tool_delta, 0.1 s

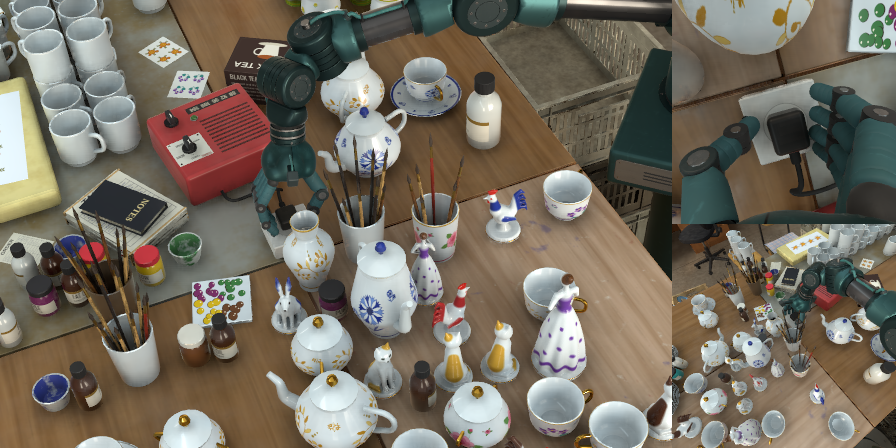R -190 1396 1346, -7 94 -32, -99 -11 -12, 48, tips 0 -34 144, 35 31 146, 12 32 146, -12 33 147, -35 39 147. Camera 2201, -6 72 69, 100 8 0

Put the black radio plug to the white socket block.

R500500499500500500499t500500500i500500500m500501500r500499500l500500501
